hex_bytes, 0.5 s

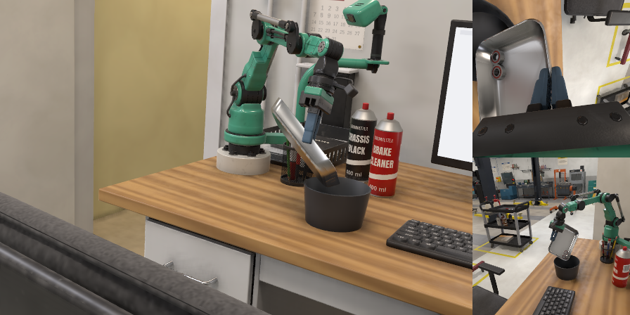R 160 270 1223, -19 94 -30, -46 -35 -81, 3. Camera 460, 2 25 97, 100 -6 0

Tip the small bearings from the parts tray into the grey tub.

A1968C7464B05005CFFFF
